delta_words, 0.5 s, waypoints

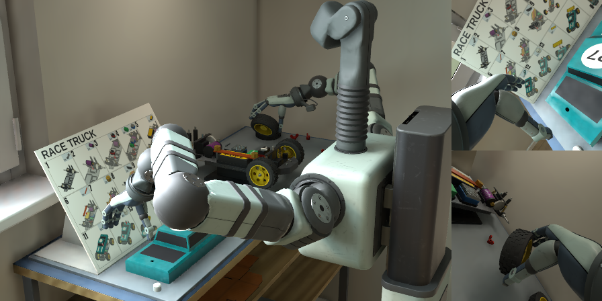R 118 655 2026, -44 90 1, -89 -43 11, 81, tips 12 -11 103, 17 89 104, 3 85 106, -11 80 102. L -211 657 1296, 0 100 -1, 77 -1 -63, 81, tips 13 16 99, 17 -95 101, 4 -96 102, -11 -96 99. Base. Camera 772, 0 35 94, 100 1 0

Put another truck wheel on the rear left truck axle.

R left 88 up 7 near 6 tipnear 29 ccw 1 tipleft 17 close 10t501534504i498482504m503488500r500500500 L right 0t500500500i500500500m500499500r500500501 B500500500
